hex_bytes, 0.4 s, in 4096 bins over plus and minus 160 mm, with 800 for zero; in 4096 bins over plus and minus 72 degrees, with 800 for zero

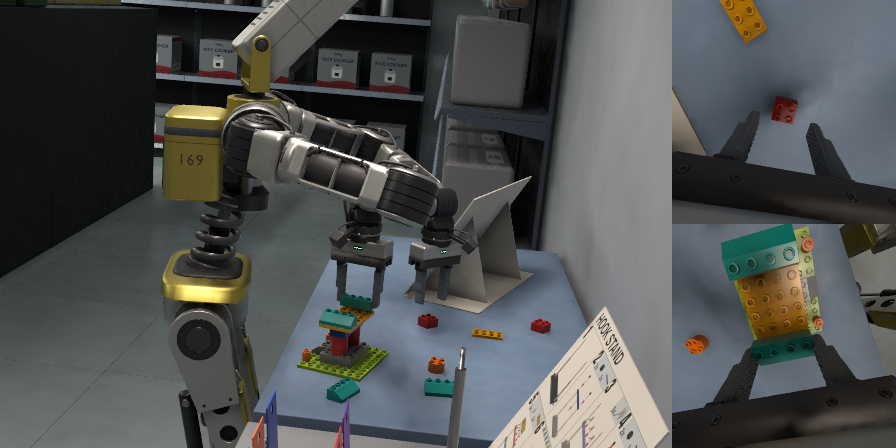R 85 559 1717, 0 100 0, -92 0 39, 62. L 252 606 1908, 0 100 0, -80 0 -60, 55. Base. Camera 675, 2 23 97, 100 -7 0

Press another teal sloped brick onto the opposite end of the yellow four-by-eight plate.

80281283480080080085A8008008008008008007F4800800800
